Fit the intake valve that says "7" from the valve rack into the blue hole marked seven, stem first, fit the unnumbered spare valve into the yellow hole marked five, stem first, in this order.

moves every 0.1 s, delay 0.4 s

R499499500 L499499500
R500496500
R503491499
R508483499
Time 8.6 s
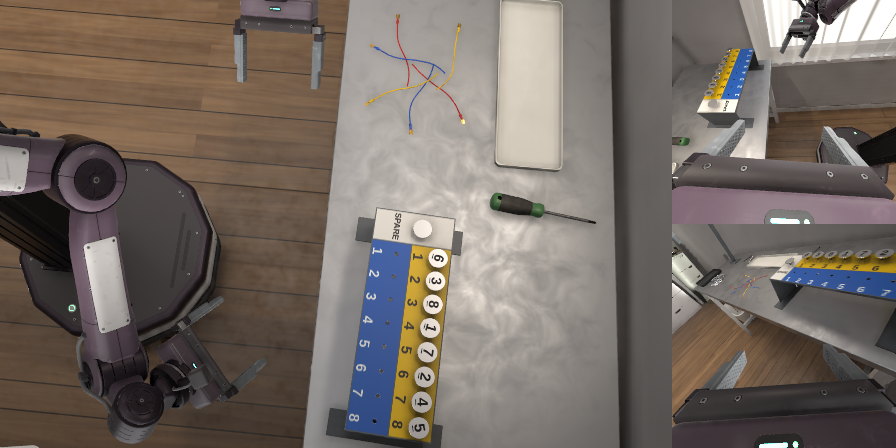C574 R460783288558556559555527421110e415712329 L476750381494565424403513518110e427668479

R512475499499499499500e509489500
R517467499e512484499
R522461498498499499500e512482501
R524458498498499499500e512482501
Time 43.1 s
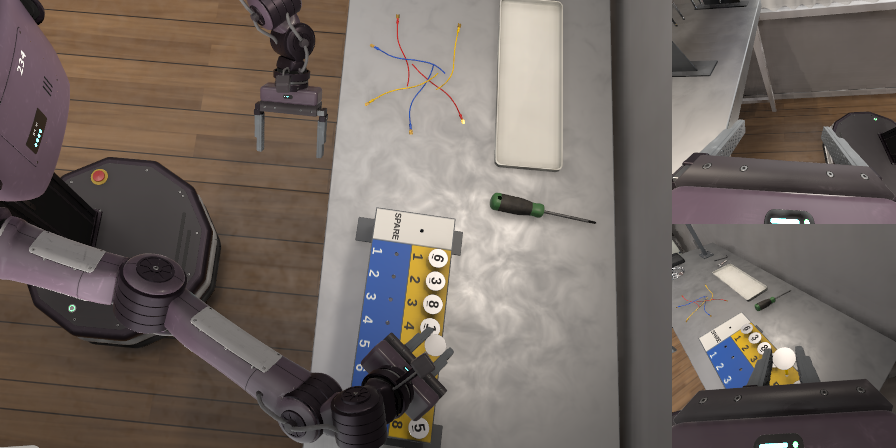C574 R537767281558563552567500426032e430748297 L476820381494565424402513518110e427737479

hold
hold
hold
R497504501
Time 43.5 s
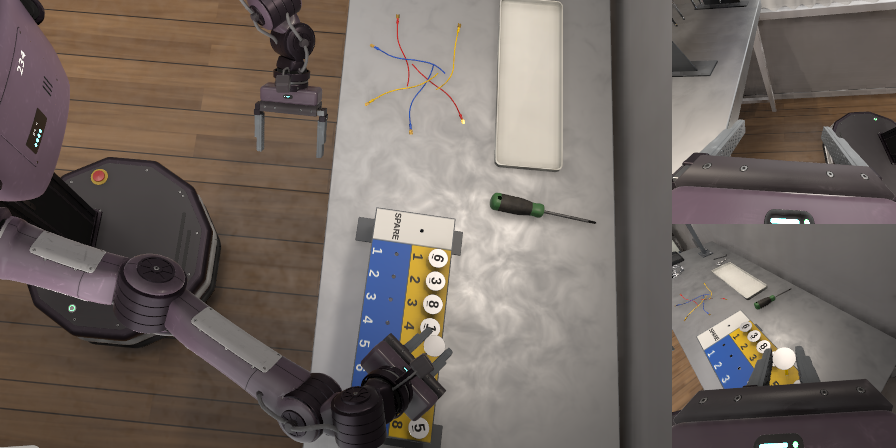C574 R537769281558563552567500426032e430749298 L476820381494565424402513518110e427737479

R497510501
R498517500
R498523500
R497528500
R498527501
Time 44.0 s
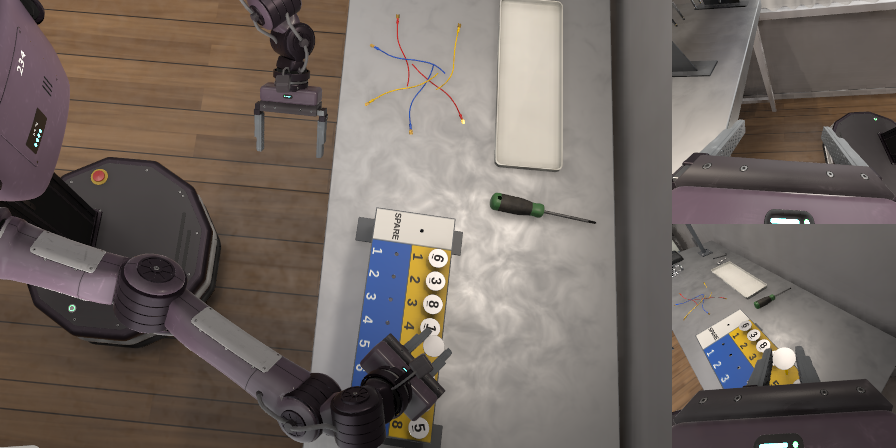C574 R537771281558563552567499426032e430750298 L476820381494565424402513518110e427737479

R498522501
R497515501
R498510501
R498507501
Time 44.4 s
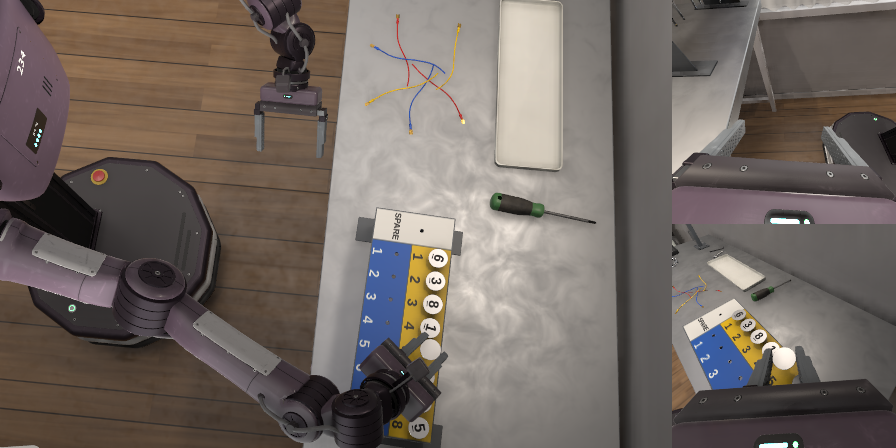C574 R537782281558563552567500426032e428754297 L476820381494565424402513518110e427737479

R498503501
hold
hold
R498500500500500500513
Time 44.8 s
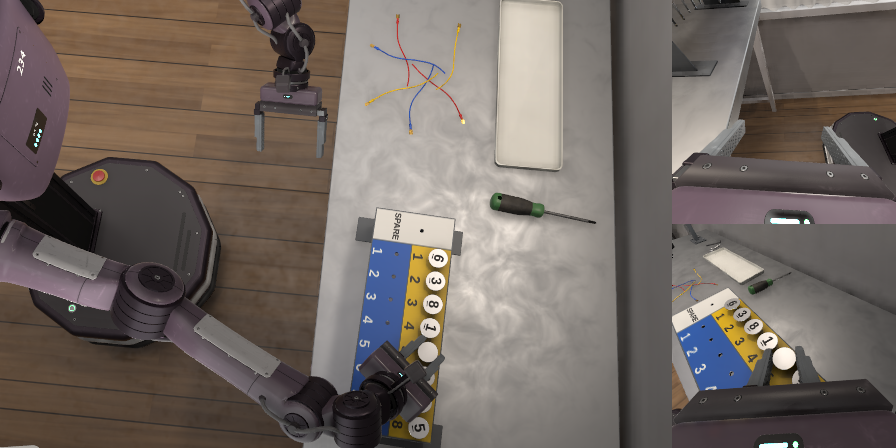C574 R537789281557563552567500426032e427756296 L476820381494565424402513518110e427737479

hold
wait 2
R498500501
hold
hold
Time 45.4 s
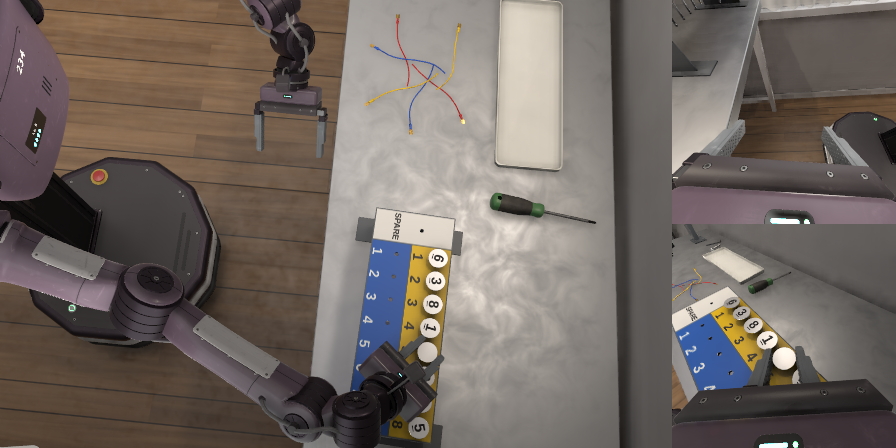C574 R537790281558563552567500426032e427756296 L476820381494565424402513518110e427737479

hold
hold
hold
R498491501
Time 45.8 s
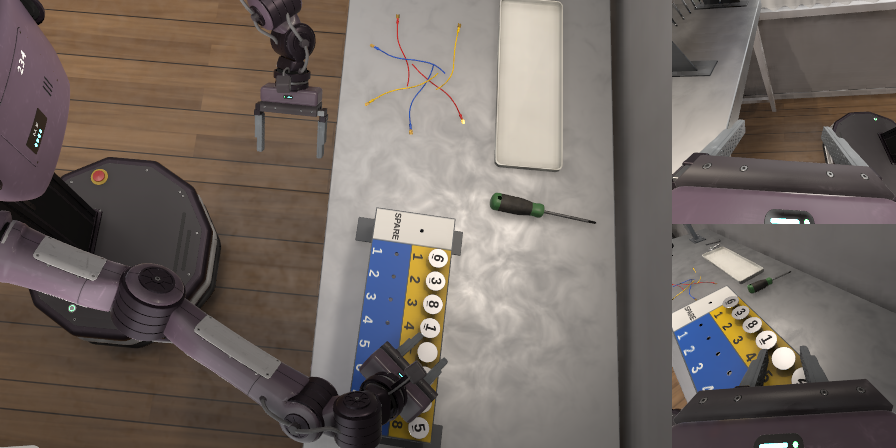C574 R537790281558563552567500426045e427757296 L476820381494565424402512518110e427737479

R497482501500500500503
R495474501e502492499
R492471503500500500535
R486474504
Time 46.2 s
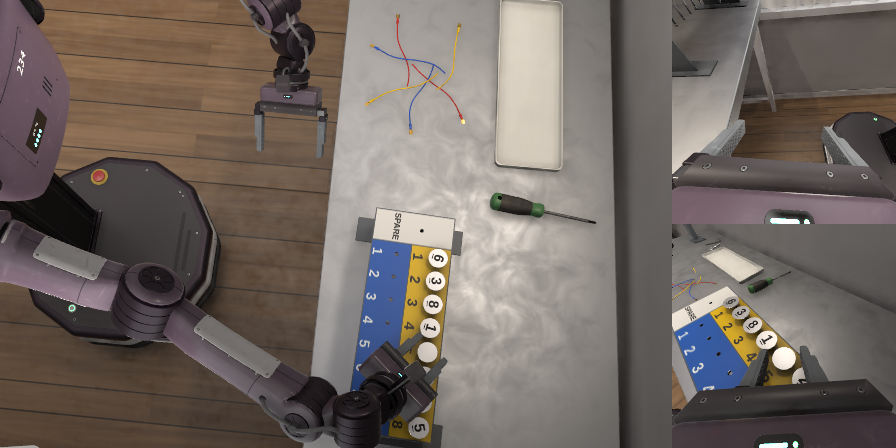C574 R537790281558563552567500426045e427757296 L476820381494565424402513518110e427737479

R481479505
R480483505
R480484505500499500527
R479486505
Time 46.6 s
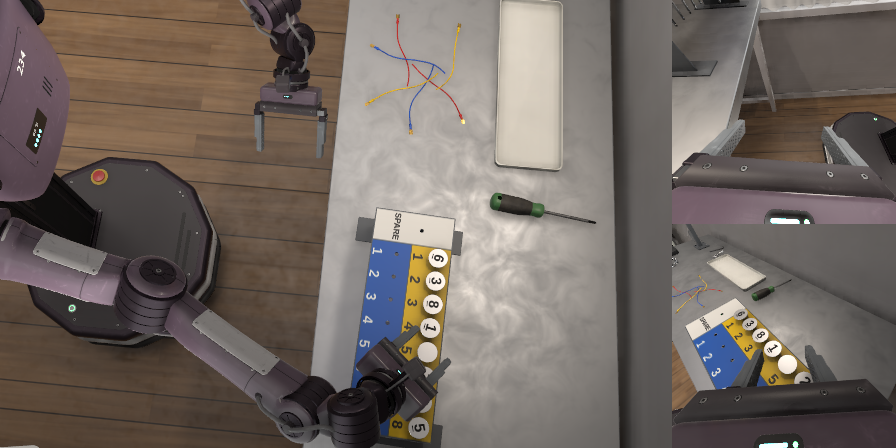C574 R535779281558563552567499426066e428755298 L476820381494565424402513518110e427737479

R479489505
R479490506
R479490505500500500503
R481492504
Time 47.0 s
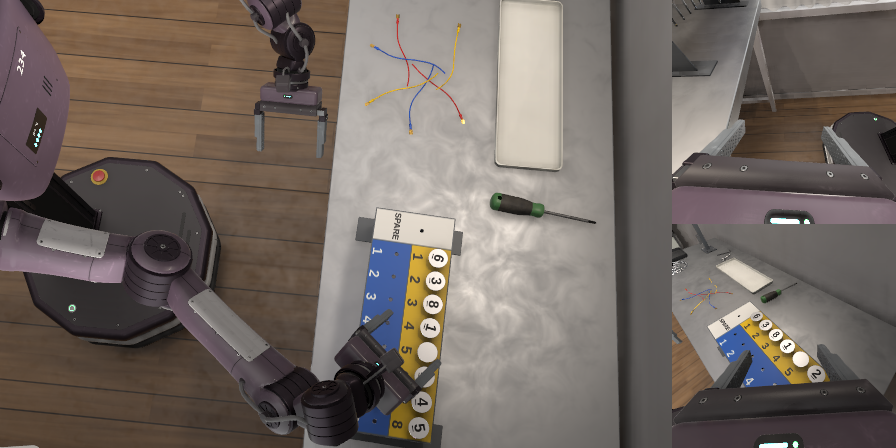C574 R526771283558563552567499426101e430757309 L476820381494565424402513518110e427737479

R484493504
R490496502
hold
hold
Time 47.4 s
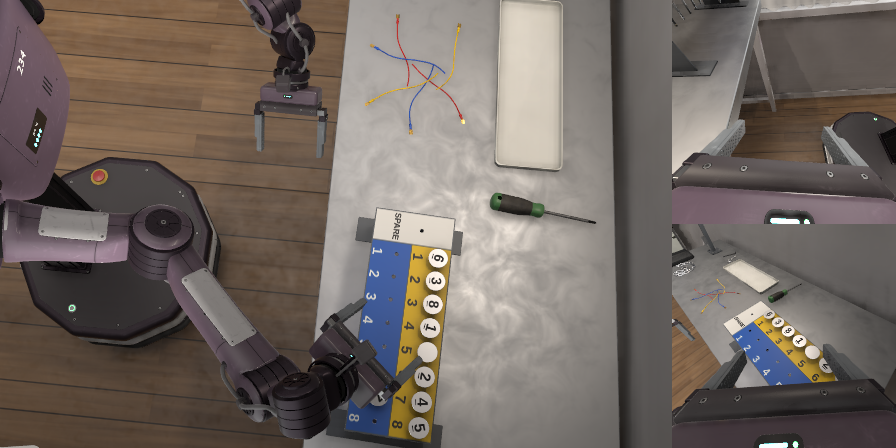C574 R518767285558563552567499426110e430757319 L476820381494565424402513518110e427737479

hold
hold
hold
hold
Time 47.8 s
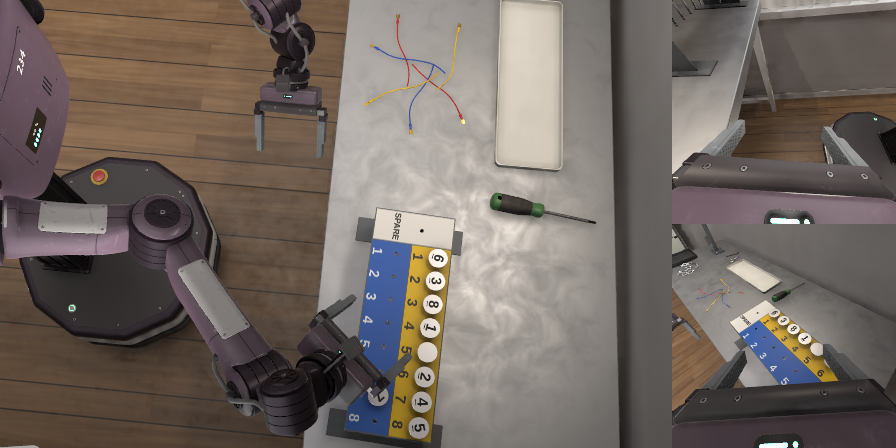C574 R515766286558563552567499426110e430756323 L476820381494565424402513518110e427737479

R499499499
hold
R499499500
hold
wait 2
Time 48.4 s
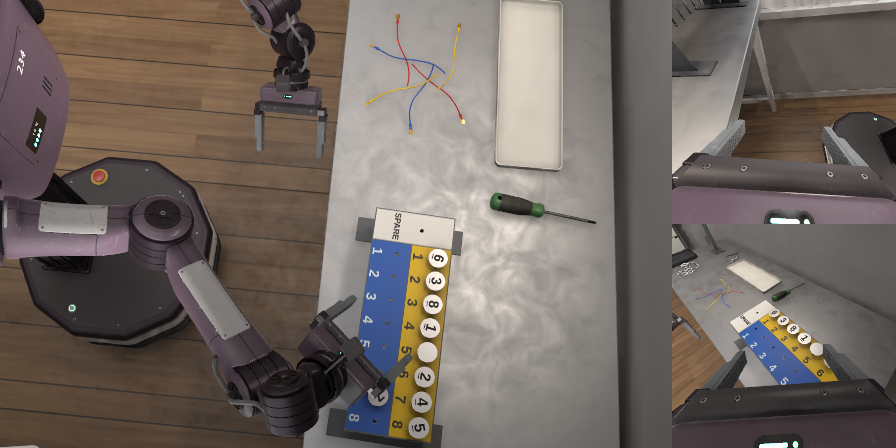C574 R515766286558563552567499426110e430756322 L476820381494565424402513518110e427737479

hold
hold
hold
hold
